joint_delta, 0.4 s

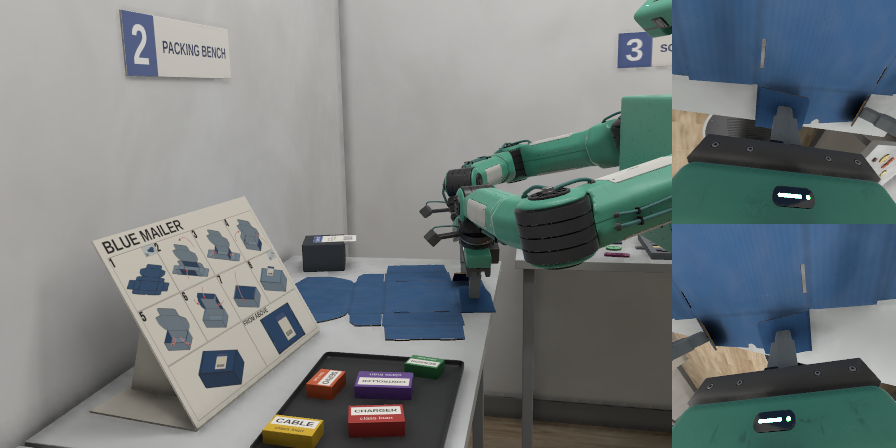R joints 70 54 -81 120 83 -72 64, 486 -169 36, 1 32 -95, 0 -95 -32, 0. L joints 79 31 -91 113 -99 69 -98, 486 8 36, 0 -32 -95, 0 -95 32, 0. Torso joints 515. Base. Camera 641 1388 449, 9 -98 -19, -100 -9 -4

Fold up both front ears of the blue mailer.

R508457475491456453544501 L510456475475487543526500 B500500500
